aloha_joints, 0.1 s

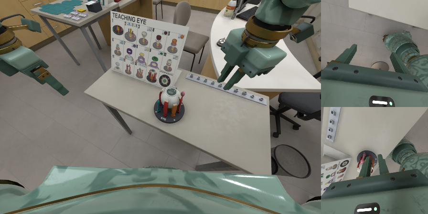R joints 152 41 -128 123 147 -84 158, 396 -183 242, 1 2 -100, -94 -35 -1, 21. L joints 131 78 -105 123 147 -123 64, 382 360 221, -1 0 -100, -42 -91 1, 96. Torso joints 278. Base. Camera 158 3 478, 52 2 -86, 4 -100 0
[2.278, 1.366, -1.834, 2.150, 2.560, -2.153, 1.109, 0.87, 2.649, 0.709, -2.231, 2.154, 2.563, -1.470, 2.761, 0.19, 0.278, 0.000, 0.000, 0.000]

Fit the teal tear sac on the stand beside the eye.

[2.279, 1.367, -1.834, 2.149, 2.560, -2.155, 1.109, 0.87, 2.639, 0.775, -2.249, 2.177, 2.530, -1.508, 2.759, 0.19, 0.278, 0.000, 0.000, 0.000]
